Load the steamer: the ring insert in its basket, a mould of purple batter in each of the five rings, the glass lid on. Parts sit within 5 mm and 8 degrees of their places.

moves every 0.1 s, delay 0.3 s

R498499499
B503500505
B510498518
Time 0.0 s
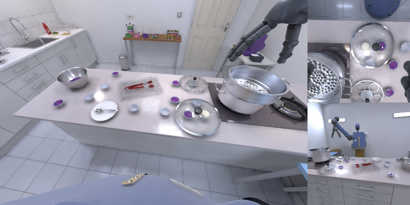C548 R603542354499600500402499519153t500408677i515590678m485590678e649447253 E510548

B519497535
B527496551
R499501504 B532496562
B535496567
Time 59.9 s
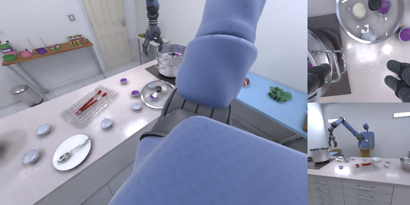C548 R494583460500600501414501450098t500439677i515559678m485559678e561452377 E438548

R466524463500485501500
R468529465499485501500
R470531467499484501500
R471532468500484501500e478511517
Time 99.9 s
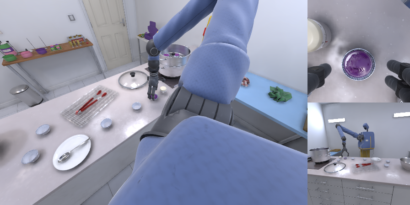C548 R499643409500600500469500405098t500439677i515560678m485560678e579483394 E438548

R499515500m500495500
R499519500i500495500m500495500
R500517499i500495500m500495500
R500511498t500502500i500495500m500495500
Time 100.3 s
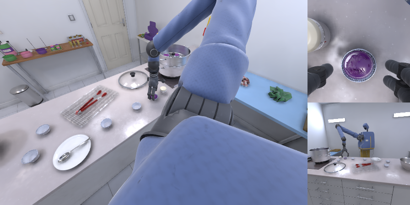C548 R498648409500600500469500405089t500444677i515555678m485555678e578487396 E438548

R500505498t500504500i500495500m500495500
Rt500504500i500495500m500495500
Rt500504500i500495500m500495500
Rt500505500i500495500m500495500
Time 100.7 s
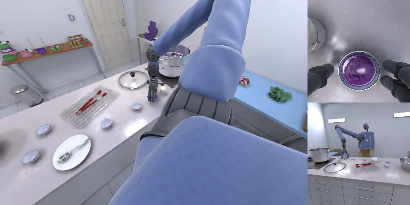C548 R498653409500600500469500405082t500445677i515550678m485550678e578492399 E438548

Rt500505500i500495500m500495500
Rt500505500i500495500m500495500
Rt500505500i500495500m500495500
Rt500501500i500495500m500495500
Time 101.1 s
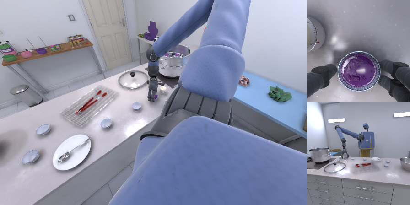C548 R498653409500600500469500405070t500452677i515544678m485544678e578492399 E438548

Rt500502500i500499500m500499500
Rt500505499i500497499m500498499
Rt500509499i500495499m500496499
R500497498t500509499i500494499m500494499
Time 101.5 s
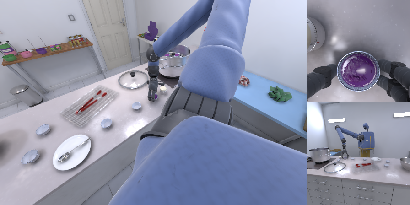C548 R498653409500600500469500405067t500452677i515542678m485541678e578492399 E438548

R500491498t500509499i500493499m500493499
R500482499
R500469499
R500458498
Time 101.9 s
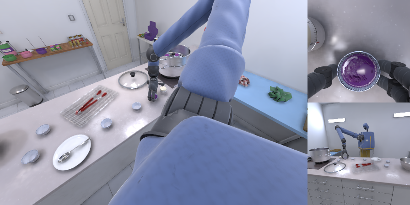C548 R498651409500600500469500405065t500454677i515542678m485541678e578491398 E438548

R501450498
R501448498e505463473
R500449499
R500454499
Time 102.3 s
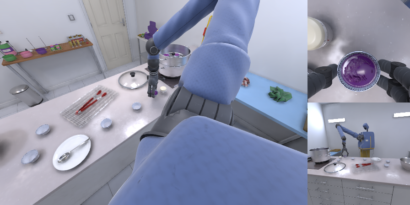C548 R498637409500600500469500405065t500454677i515542678m485541678e580479390 E438548

R500465499
R500477499
R500489499
hold
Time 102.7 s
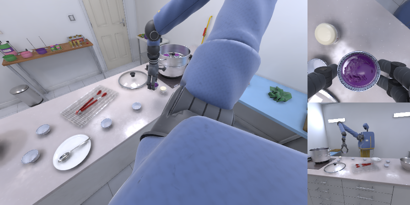C548 R498617409500600500469500405065t500454677i515542678m485541678e582466380 E438548

hold
R501498498
hold
hold
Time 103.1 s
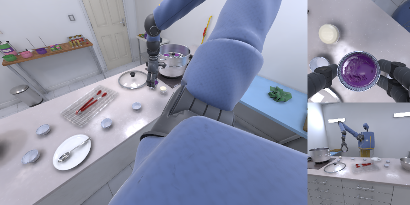C548 R498616409500600500469500405065t500454677i515542678m485541678e582464378 E438548

hold
R501498498
hold
hold
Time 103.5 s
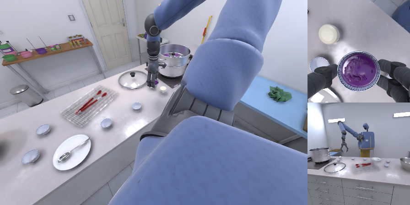C548 R498615409500600500469500405065t500454677i515542678m485541678e582464378 E438548

R500498498
hold
R502496501
R506490505
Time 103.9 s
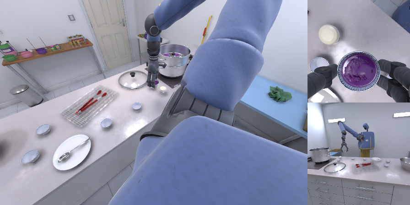C548 R498615409500600500469500405065t500454677i515542678m485541678e583464378 E438548

R511481512
R517472520
R521466527e506483479
R523462529
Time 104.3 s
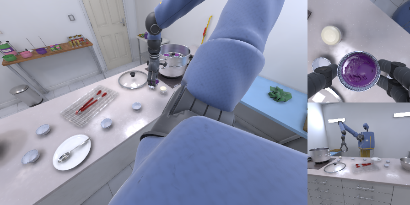C548 R501612412500600500469500405065t500454677i515542678m485541678e584462375 E438548

R524460531e512494484
R525461531e517503490
R526463533e510500492
R527466535501500499500e508503497
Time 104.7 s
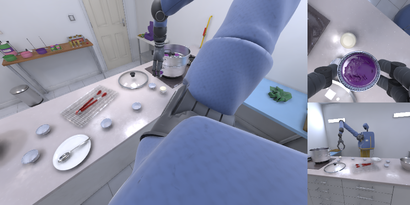C548 R510597425500600500469500405065t500454677i515542678m485541678e588456365 E438548

R528471536e508509503
R530478538e502507506
R532485540
R532491542
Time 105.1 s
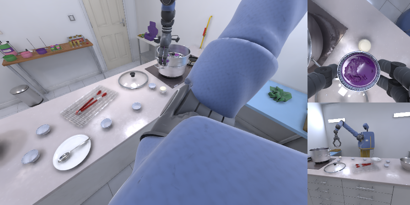C548 R523582442499600500469500405065t500454677i515542678m485541678e594457362 E438548

R533495542
R533497543
R534498543
R534498543501500499500
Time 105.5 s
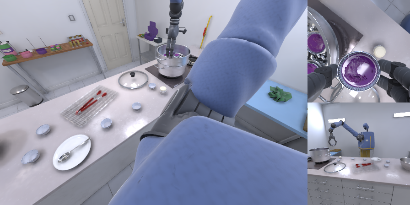C548 R535579458499600499469499405065t500454677i515542678m485541678e591458365 E438548

R534499542
R533498542
R533498543
R533498543
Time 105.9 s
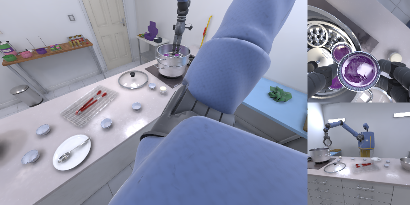C548 R549579476500600499469499405065t500454677i515542678m485541678e585460372 E438548

R532501541
R529506537
R523512528
R513515515
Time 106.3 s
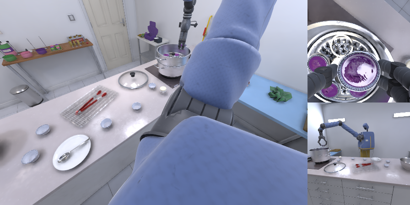C548 R564580497499600499469499405065t500454677i515542678m485541678e576466382 E438548

R506512504
hold
R500499497
hold
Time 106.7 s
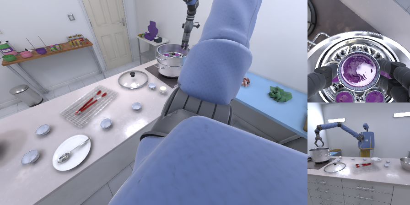C548 R570586503500600500469500405065t500454677i515542678m485541678e573472388 E438548

hold
hold
hold
R500499498
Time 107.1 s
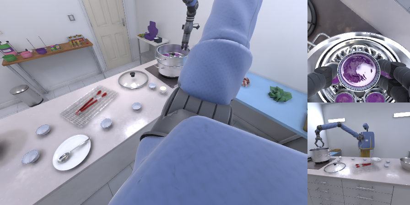C548 R569586503500600500469500405065t500454677i515542678m485541678e574472389 E438548

hold
hold
hold
R500505498
R500514498
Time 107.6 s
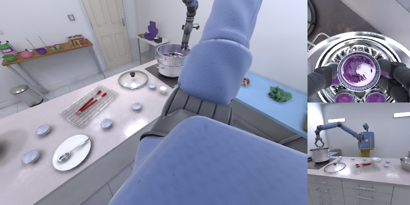C548 R569586503500600500469500405065t500454677i515542678m485541678e574473389 E438548

R501527498
R501536499
R500540498
R499536498
R499528498
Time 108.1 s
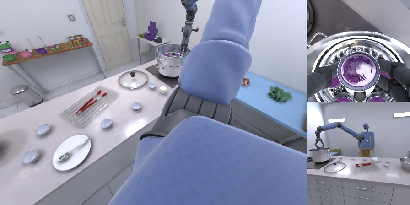C548 R569595503500600500469500405065t500454677i515542678m485541678e577478391 E438548

R500520498
R501514497
R501511497
R500506498
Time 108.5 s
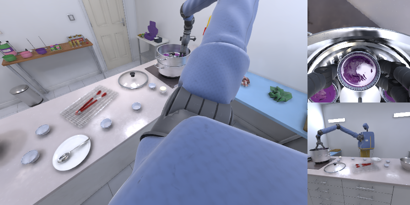C548 R569610503500600500469500405065t500454677i515542678m485541678e579485394 E438548

hold
hold
hold
hold
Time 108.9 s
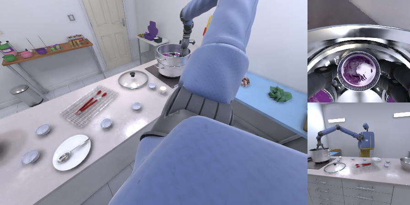C548 R569614503500600500469500405065t500454677i515542678m485541678e580487394 E438548

hold
R501497498
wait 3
R500499498t500504500i500496500m500497500
R500500498t500499500i500499500m500499500
Rt500498500i500502500m500502500
Rt500497500i500503500m500503500
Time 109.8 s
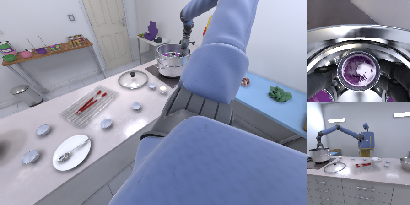C548 R569614503500600500469500405066t500454677i515542678m485541678e580487394 E438548

Rt500497500i500504500m500504500
R500497498t500493500i500510500m500509500
R500490498t500491500i500511500m500510500
R500480498t500494500i500508500
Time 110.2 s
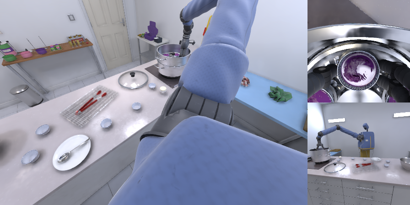C548 R569614503500600500469500405071t500451677i515544678m485544678e580487395 E438548

R500466498t500498500m500505500
R501454498
R500447498500501500500
R497447498500504500500
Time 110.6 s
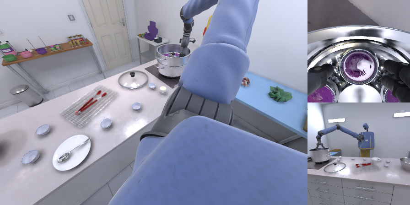C548 R569605503500600500469500405088t500443677i515554678m485554678e579483393 E438548

R488456496500510500500
R477467494500515500500
R466482492500518500500
R460493491500519500500
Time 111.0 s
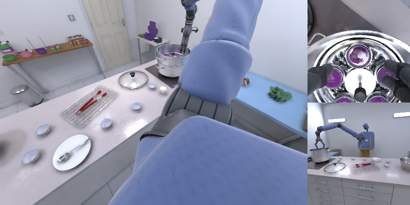C548 R566585503500600501460501409089t500443677i515554678m485554678e575473389 E438548

R458499490499519500500
R458499491500518501500
R457498490500518501500
R457498490500518501500
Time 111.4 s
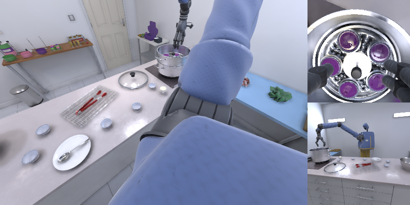C548 R549582500501600500436501423089t500443677i515554678m485554678e573472389 E438548

R457499490500518500500
R457499490500518500500e481504511
R457498490500518501500e477498508
R457498490500518501500e479501509
